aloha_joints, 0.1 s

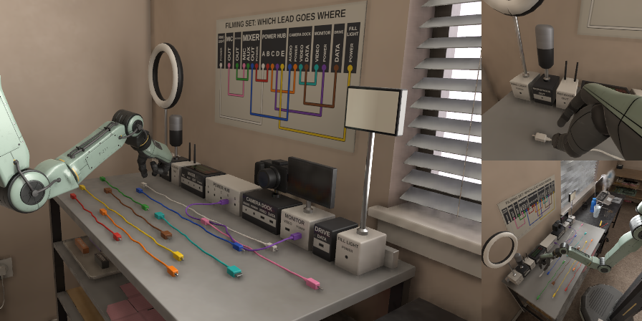R joints -29 11 106 10 -73 34, 563 361 861, -9 51 -86, 99 13 -2, 6, tips 19 39 149, 21 74 150, 8 52 90, -14 48 79. Torso joints 604. Base. Camera 209 -1006 1217, 44 87 -22, 89 -45 3
[-0.505, 0.196, 1.853, 0.177, -1.268, 0.588, 0.05, 0.019, 0.039, 0.149, 0.021, 0.074, 0.150, 0.008, 0.052, 0.090, -0.014, 0.048, 0.079, 0.604, 0.000, 0.000, 0.000]

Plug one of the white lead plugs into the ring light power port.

[-0.513, 0.198, 1.849, 0.175, -1.264, 0.595, 0.05, 0.019, 0.039, 0.149, 0.020, 0.074, 0.150, 0.008, 0.052, 0.090, -0.014, 0.048, 0.079, 0.604, 0.000, 0.000, 0.000]
